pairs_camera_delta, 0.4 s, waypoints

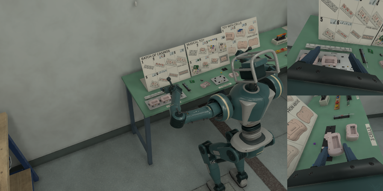R 966 -339 2255, 69 8 72, 59 53 -61, 50. L 187 -62 1909, -21 -13 97, 96 -23 18, 92. Base. Camera 2242, -6 -73 -68

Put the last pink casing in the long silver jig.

R: position x=+0 y=+0 z=+0 rotation rx=+0.0 ry=-0.1 rz=-0.1 grip=-6 | L: position x=+0 y=+0 z=+0 rotation rx=+0.0 ry=-0.6 rz=-0.4 | base forward=+0 left=+7 turn_left=-0.1
